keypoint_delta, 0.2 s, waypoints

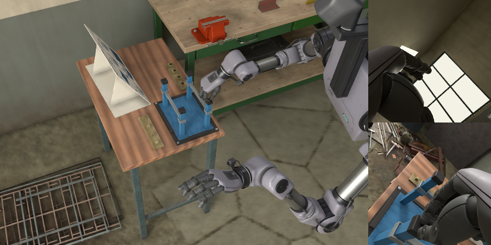R 119 1370 1299, -6 99 12, -91 -1 -41, 4, tips 14 34 125, 21 51 123, 5 55 125, -11 40 66, -27 37 60. L 32 1038 606, -76 43 -49, 43 90 12, 96, tips 15 12 123, 26 -105 124, 5 -106 125, -16 -106 122, -40 -102 103. Base. Camera 1569, 1 76 65, 100 -1 0

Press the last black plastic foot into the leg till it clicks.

R507521503512499505504501502t501505499i501513505m500505501r500500500l500500500 L503500499500500499500501499 B500500500
